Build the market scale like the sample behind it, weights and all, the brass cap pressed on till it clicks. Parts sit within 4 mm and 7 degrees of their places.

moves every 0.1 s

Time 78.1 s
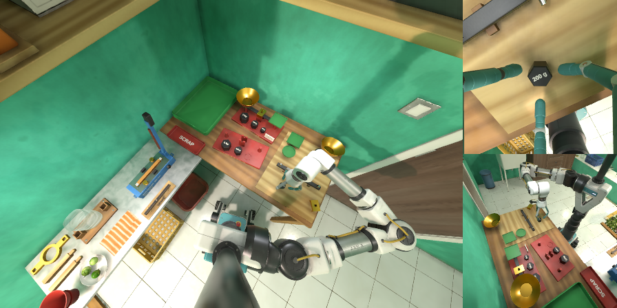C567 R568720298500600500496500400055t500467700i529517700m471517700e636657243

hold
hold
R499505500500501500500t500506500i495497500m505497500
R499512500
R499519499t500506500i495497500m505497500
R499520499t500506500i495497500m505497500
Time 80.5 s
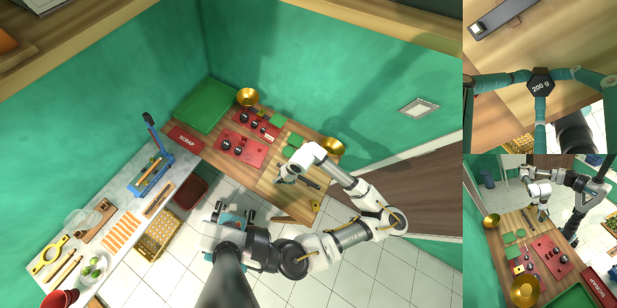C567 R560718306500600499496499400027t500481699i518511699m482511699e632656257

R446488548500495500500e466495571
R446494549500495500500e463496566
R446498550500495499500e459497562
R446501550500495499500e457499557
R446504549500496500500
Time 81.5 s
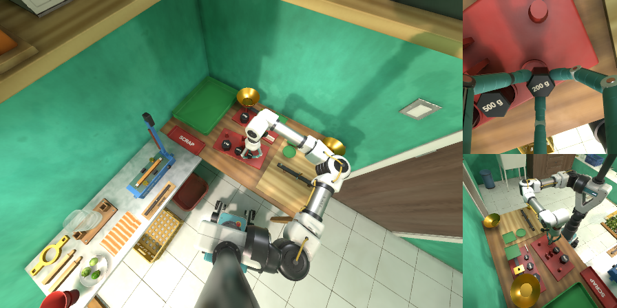C567 R521719342501600498507498400027t500481699i518511699m482511699e598655301

hold
hold
hold
hold
R498502499
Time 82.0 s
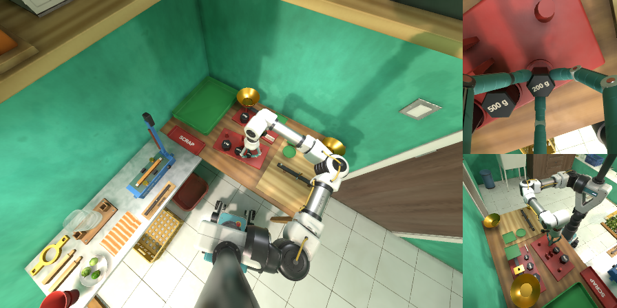C567 R520720343501600499507498400027t500481699i518511699m482511699e597656301

R498506499
R498510499500499501500
R498510499t500513497m519489493
R499509499
R499507499500500500500
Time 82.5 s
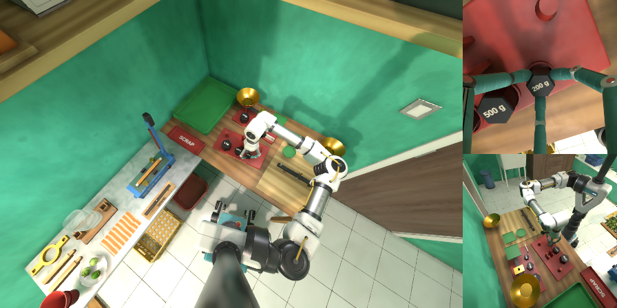C567 R520724343500600498508499400027t500481699i518510699m482511699e597658301

R499504499
hold
hold
Rt500510497i487492495m514492495
R499496500t500503499i495497499m505497499
R499486500t500499500i501500500m499500500
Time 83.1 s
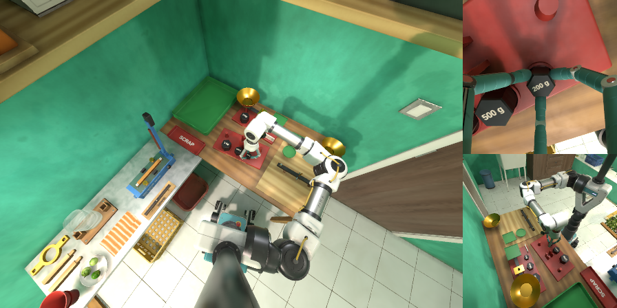C567 R520725343500600498508498400028t500481699i518511699m482511700e597659301

R501473499t500499500i501501500m499500500
R507462495501498500500t500498500i501501500m499501500
R517458491501495500500t500497500i502501500m498501500
R534463484504488500500t500491500i507504500m493504500
R549471479506481501500t500487500i511506500m489506500
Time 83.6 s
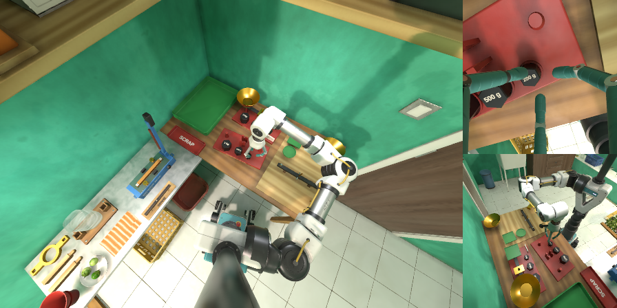C567 R528710340500600501516501401042t500473700i524514700m476514700e602652298

R560480474508474501500t500484500i514508500m486507500
R565488472508470502500t500484500i515509500m485508500
R566494471508469503500t500484500i515509500m485508500
R567497471508468504500t500485500i514508500m486508500e552509416
R567498471508468505500i508504500e545509411
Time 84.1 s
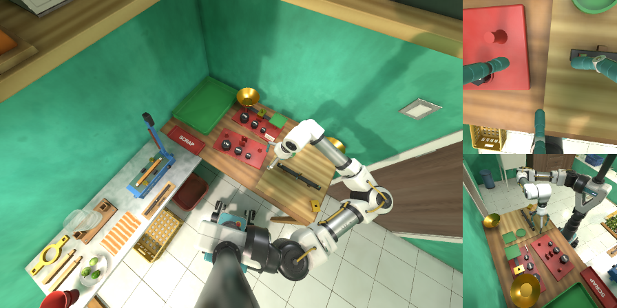C567 R554706330492599512555515418095t500446700i547527700m453527700e625653271

R567500472508468505500i504502500e537508408
R565502473507470506500
R562504475506473506500
R551507479504481504500
R537510485502488502500
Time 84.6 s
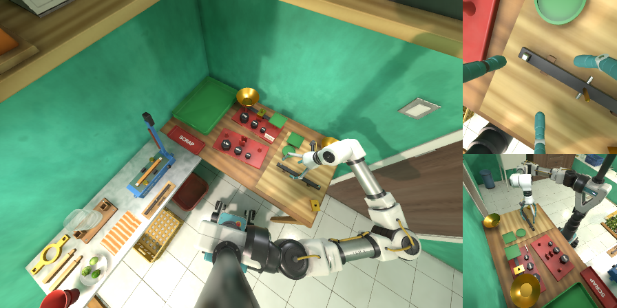C567 R579708321478596515579526445100t500444700i549528700m451528700e637657237

R520508492
hold
hold
R499499499
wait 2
R499509499
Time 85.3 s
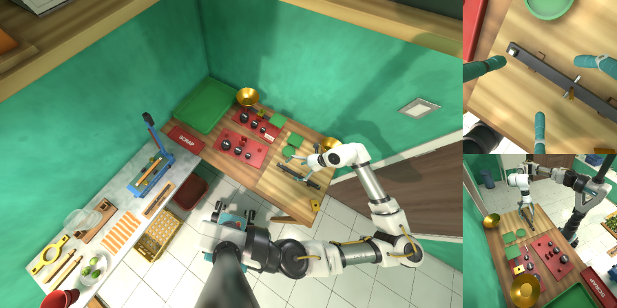C567 R583710320478596514581527448100t500444700i549528700m451528700e638657232

R499521499
R499532499
R499537499
R498536500
R499532500
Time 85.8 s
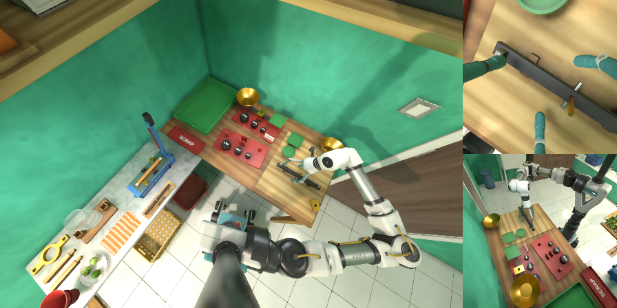C567 R583722320478596514581526448100t500444700i549528700m451528700e638660230

R499521499
hold
hold
hold
hold
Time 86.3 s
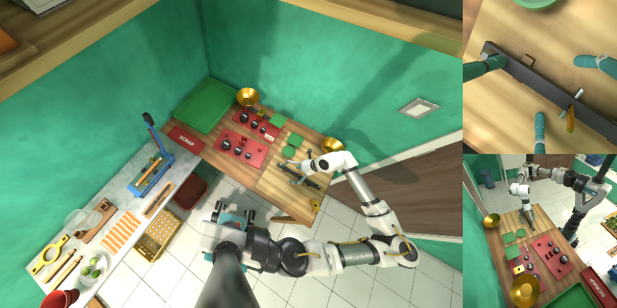C567 R583728320478596514581527448100t500444700i549528700m451528700e638661229

Ri481489500m519489500
Ri483490501m517490501
Ri479488498m521488498
Ri479488496m521488496
Ri480488495m521488495
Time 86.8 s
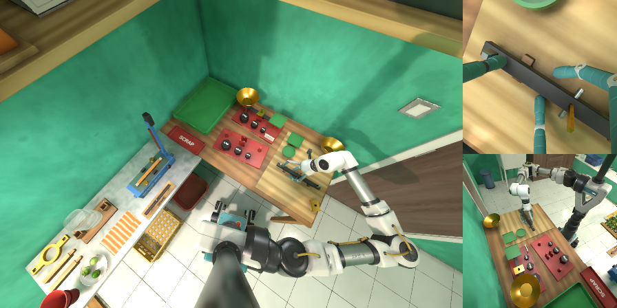C567 R583728320478596514581527448053t500444700i519511697m481511697e638661229

Ri480488493m520488493
Ri481489492m520489492
Ri480491492m520491492
Ri481495493m519494493
Rm519496493
Ri481497493
hold
Rt500501500
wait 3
R499497500
hold
hold
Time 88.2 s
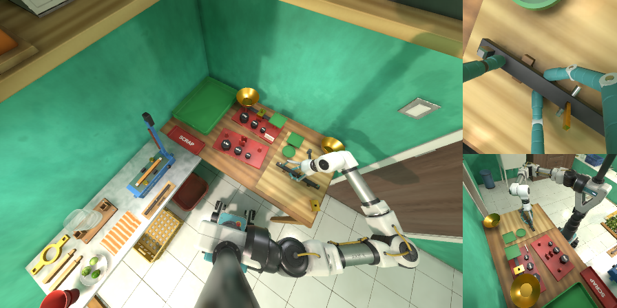C567 R583728320477596515581527448046t500443699i515504696m485504696e637661229

R497486500
R494475502
R482465510
R469462519e497494535
R456464528500499499500
